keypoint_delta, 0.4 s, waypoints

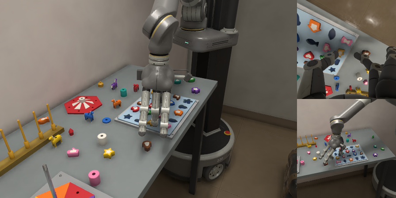R 17 415 629, -5 100 -8, -11 -9 -99, 47, tips 0 -37 176, 30 118 163, 0 33 178, -30 119 162. Base. Camera 1278, -1 49 87, 100 2 0

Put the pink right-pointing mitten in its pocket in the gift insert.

R428498506447496450503484467t500501500i500506495m500500500r500505495 B500500500
